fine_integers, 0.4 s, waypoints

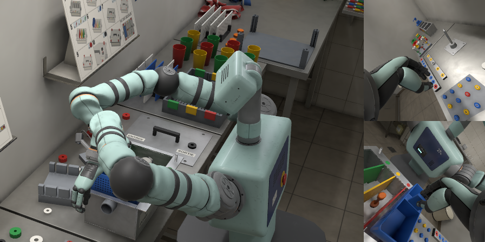R 378 103 234, -8 1 -100, -100 -5 8, 1, tips 13 31 104, 20 45 105, 5 45 105. L 370 331 251, 0 1 -100, 3 -100 -1, 15, tips 12 -26 104, 20 -53 105, 5 -53 105. Base. Camera -190 1382 1256, 25 -81 -53, -93 -36 11
37761,10297,23395,22468,-21300,-1038,141,1327,3087,10352,1985,4524,10514,519,4453,10487,37046,33096,25074,-31353,-524,-21,1454,1218,-2588,10426,2018,-5296,10542,537,-5308,10546,0,0,0

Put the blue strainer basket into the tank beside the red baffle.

37773,10318,17175,22472,-21322,-1013,5,1733,6403,8443,1546,2685,9570,343,2574,9212,37010,33097,25088,-31347,-525,-29,1484,1215,-2597,10426,2021,-5264,10548,535,-5312,10543,-4,2,1
